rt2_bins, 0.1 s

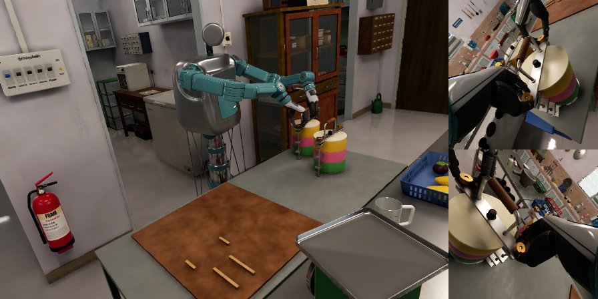R 546 -17 198, 0 0 -100, 99 16 0, 15, tips 10 31 123, 25 61 125, 5 62 125. L 567 185 198, 1 0 -100, -62 79 -1, 15, tips 17 -31 124, 25 -63 125, 6 -60 125. Base. Camera 985 -1461 714, -50 78 -38, 86 49 -11

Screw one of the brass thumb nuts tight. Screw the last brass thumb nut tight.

0 128 127 129 128 128 115 254 129 128 128 128 128 128 128 128 128 128 128 128 128 128 128 254 128 128 128 128 128 128 128 128 128 128 128 128
